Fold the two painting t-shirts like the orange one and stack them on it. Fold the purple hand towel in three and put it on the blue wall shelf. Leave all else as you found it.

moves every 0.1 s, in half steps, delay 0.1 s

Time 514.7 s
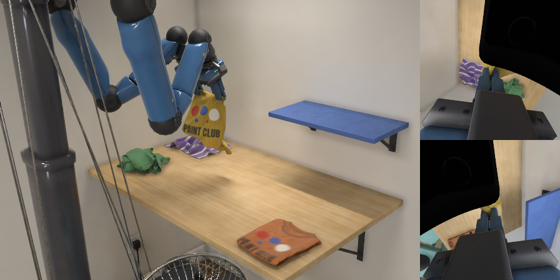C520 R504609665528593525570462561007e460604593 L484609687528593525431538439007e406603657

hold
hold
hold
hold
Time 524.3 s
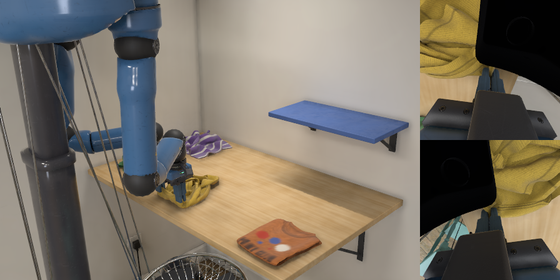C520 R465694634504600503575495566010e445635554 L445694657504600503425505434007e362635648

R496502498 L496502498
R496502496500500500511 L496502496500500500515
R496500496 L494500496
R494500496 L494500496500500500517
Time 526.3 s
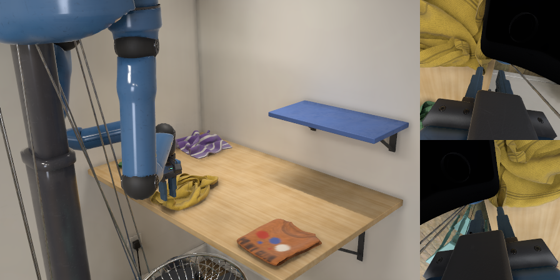C520 R455684625500600500575500566028e445633546 L434684648500600500425500434028e355633649

R500478500 L500478498
R500480500500500500503 L500482500500500500503
L500488500
hold
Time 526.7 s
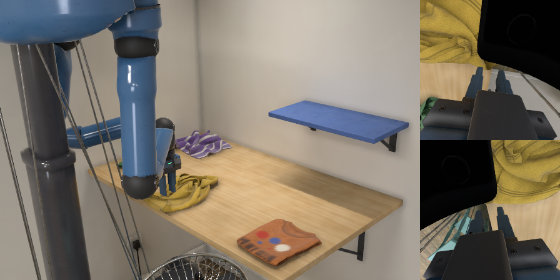C520 R455681625500600500575500566029e446633546 L434681648500600500425500434028e355633649

R500500500
hold
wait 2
R511498511500504500500
R527498522500506500500 L500500500498500498500
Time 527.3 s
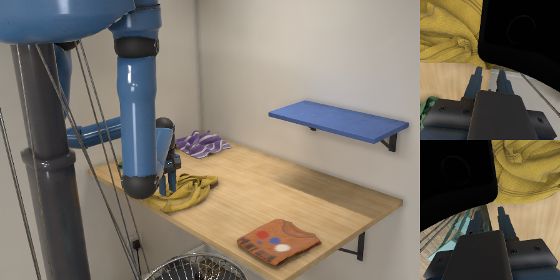C520 R455681625500600500575500566031e445633547 L434681648500600500425500434031e355633649

R536500530500510500500 L502500500
R540502536498512500500 L504500502498500498500
R545500543498514500500 L504500502498500498500
R549500545500514498500 L506500502498500498503
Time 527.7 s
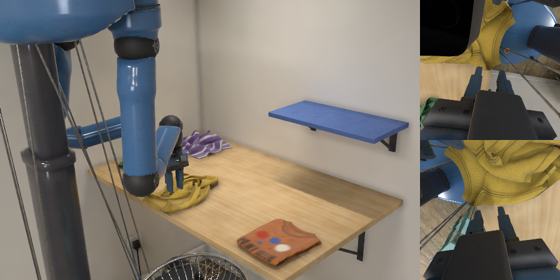C520 R463681632499600499580501560031e445635557 L435681648501600498425500434031e355633649

R553500547502516498500 L508500504496500496500
R555502549500518500500 L508500504496500496504
R557502550500518500500 L508500504496500498500
R557502552500518498500 L512502507496500498500
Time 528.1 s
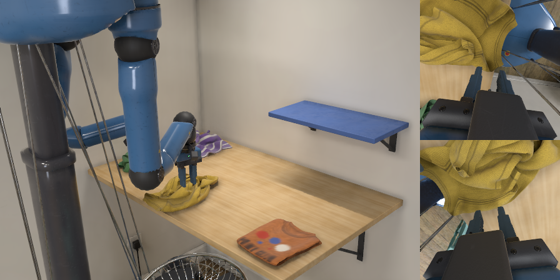C520 R475681643499600500587501549031e449636571 L436681649504600496425500434035e355633648

R555502551500520498500 L514502507496500496500
R553502551500520500500 L514502507496500496500
R549506553500520500500 L516502505496500496500
R541508559500520498500 L522506505494500496500
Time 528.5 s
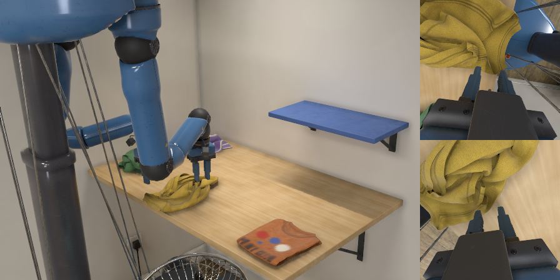C520 R487682655499600499594501535031e456634584 L439681650506600493425500434035e357634647

R532510564502518498500 L526510504494500496500
R522512567502518500500 L528512502494500496500
R514514569500518500500 L530512500494500494500
R510516567500516498500 L532514500494500494500
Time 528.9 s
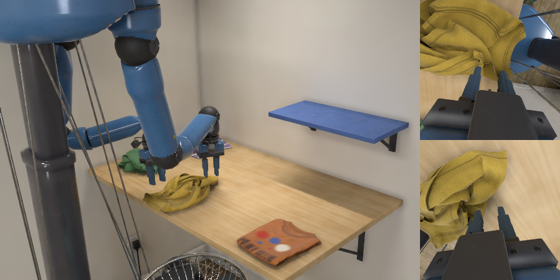C520 R493685667500600500597500523031e460631594 L444683651509599489425500434035e360634647

R506516562502514498500 L528514500496500496500
R503514556502512500500 L528512502496500496500
R501510548500512500500 L524510499
R502508538500510500500 L520508499498500498500
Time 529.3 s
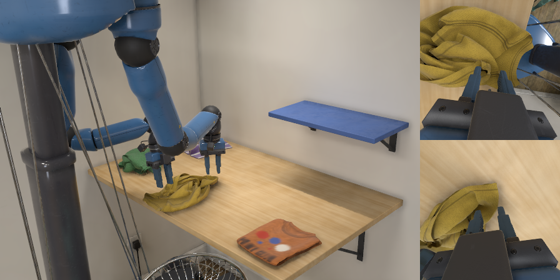C520 R494689682500600499599500511031e465624610 L452687651513598485425500434035e366635647

R501504520 L510504501498500498500
R500500506 L502502500
hold
hold
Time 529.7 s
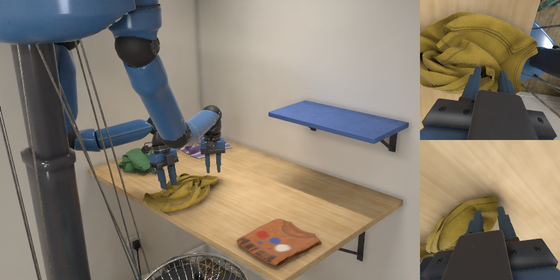C520 R494689686500600499600500508031e465623612 L454688651514598484425500434035e367635647

hold
hold
R500506500 L500502500
R498510498 L498508500
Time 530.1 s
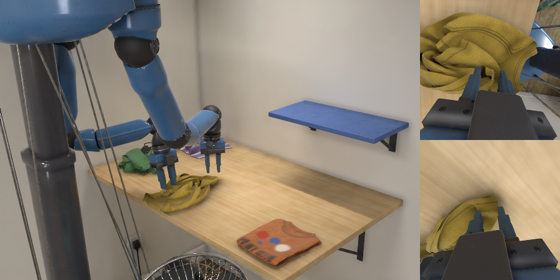C520 R494690686500600500600500508031e465623612 L454688651514598484425500434035e367635647

R498516498 L496512502
R498522496 L496516502
R498524496 L496520502
R498526498 L496520502
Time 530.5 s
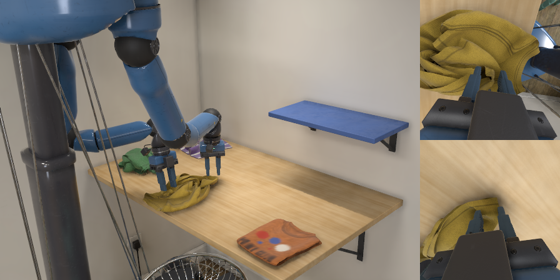C520 R494694685500600499600500508031e465623612 L453691651514598484425500434035e366635647

R498526498500500500497 L498518502
R498522498502500500509 L498518502
R498516498 L498514502
R498514496 L498508500
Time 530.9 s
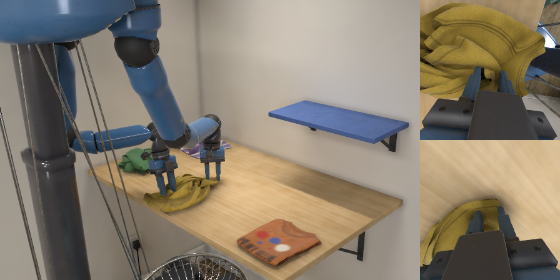C520 R494699685500600500600500508031e465623612 L452695652514598484425500434035e365635647

hold
L500502500
hold
hold
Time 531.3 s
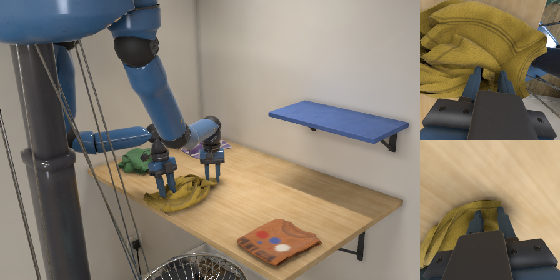C520 R494699685499600501600501508030e466623612 L452696652514598484425500434035e365635647

R500508498498500498500
hold
hold
R500508496500500500493 L500500502500500500495
